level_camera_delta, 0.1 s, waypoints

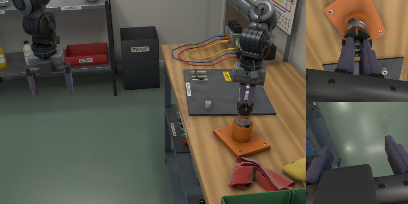R -317 511 918, 0 100 0, -100 0 -10, 94. L 287 593 971, 0 100 0, -95 0 32, 15. Base. Camera 764, -1 52 85, 100 3 0

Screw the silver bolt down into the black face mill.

R500500500 L500500500500509500512 B500500500
